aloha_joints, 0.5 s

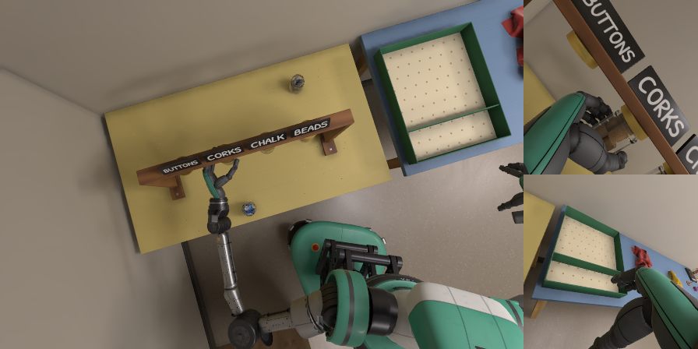R joints 86 63 -42 126 -106 103 -128, 446 -220 352, 0 0 -100, 100 0 0, 96, tips 15 -12 123, 21 106 124, 4 106 125, -13 107 122, -28 104 102. L joints -50 49 59 106 9 11 153, 432 596 285, 88 -46 8, -46 -89 -1, 53, tips 15 -14 124, 21 -81 126, 4 -81 125, -12 -81 122, -27 -80 109. Torso joints 218. Base. Camera 327 463 1247, 7 2 -100, 14 -99 -1
[-0.881, 0.850, 1.022, 1.855, 0.159, 0.193, 2.662, 0.55, 0.015, -0.014, 0.124, 0.021, -0.081, 0.126, 0.004, -0.081, 0.125, -0.012, -0.081, 0.122, -0.027, -0.080, 0.109, 1.505, 1.096, -0.729, 2.201, -1.845, 1.804, -2.229, 1.00, 0.015, -0.012, 0.123, 0.021, 0.106, 0.124, 0.004, 0.106, 0.125, -0.013, 0.107, 0.122, -0.028, 0.104, 0.102, 0.218, 0.000, 0.000, 0.000]

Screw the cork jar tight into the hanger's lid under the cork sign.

[-0.636, 0.673, 0.921, 2.035, 0.072, -0.167, 2.529, 0.36, 0.017, -0.038, 0.119, 0.021, -0.066, 0.123, 0.004, -0.072, 0.123, -0.012, -0.077, 0.121, -0.028, -0.078, 0.109, 1.505, 1.097, -0.729, 2.201, -1.845, 1.804, -2.229, 1.00, 0.015, -0.012, 0.123, 0.021, 0.106, 0.124, 0.004, 0.106, 0.125, -0.013, 0.107, 0.122, -0.028, 0.104, 0.102, 0.218, 0.000, 0.000, 0.000]
